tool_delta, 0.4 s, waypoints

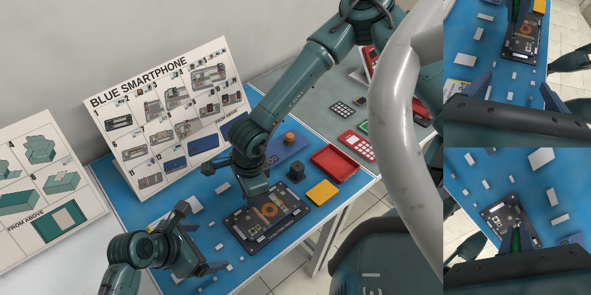R 21 641 407, 0 100 0, -35 0 94, 12. L -75 659 301, 52 76 38, 59 0 -81, 100. Base. Camera 1525, -5 75 66, 100 7 0

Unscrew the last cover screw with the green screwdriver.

R499500495500500514488 L500499500 B500500500
